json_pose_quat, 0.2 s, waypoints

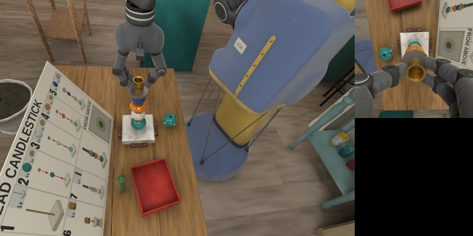R 662 15 258, 0 1 -100, 86 -50 0, 22, tips 0 -22 176, 15 22 178, -15 23 177. Camera 862 399 663, -44 -44 -79, -82 54 16
{"arm": {"position": [0.662, 0.015, 0.258], "rotation": [0.003, -0.867, -0.498, -0.001], "gripper": 0.022, "thumb": [0.000, -0.022, 0.176], "index": [0.015, 0.022, 0.178], "middle": [-0.015, 0.023, 0.177]}}

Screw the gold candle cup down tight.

{"arm": {"rotation": [0.003, -0.866, -0.501, -0.002], "gripper": 0.007, "thumb": [0.000, -0.014, 0.173], "index": [0.015, 0.015, 0.176], "middle": [-0.015, 0.015, 0.175]}}
